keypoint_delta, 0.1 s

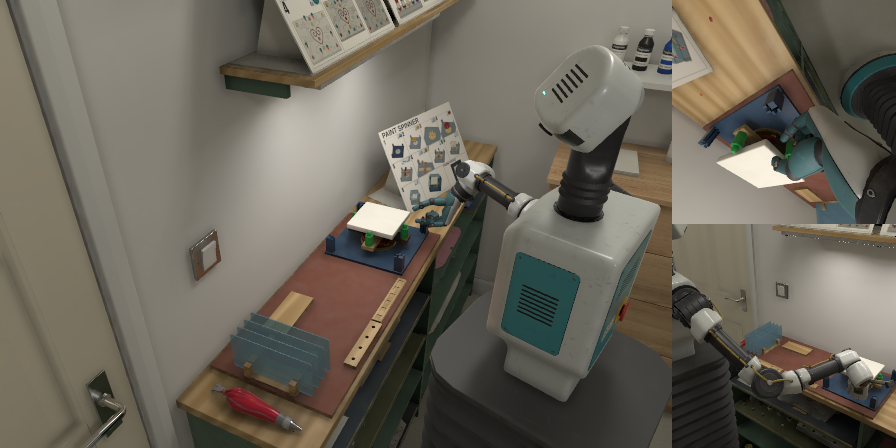R 245 856 1392, -96 24 14, 23 97 -8, 14, tips 15 26 124, 15 68 125, 6 43 74, -10 40 66, -21 39 59. Base. Camera 970, -1 54 84, 100 1 0

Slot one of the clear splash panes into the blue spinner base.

R491477514504541467511529469t500501500i500500500m500500500r500500500l500500500 B500500500
